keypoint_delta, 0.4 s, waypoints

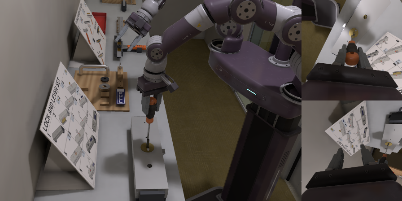R -62 540 1182, -53 66 -53, 82 55 -13, 52. L 53 636 892, 0 100 1, -86 1 -51, 33. Base. Camera 879, 5 56 83, 100 -8 0

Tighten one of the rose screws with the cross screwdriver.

R500500500 L500503500505499543493500454 B500500500
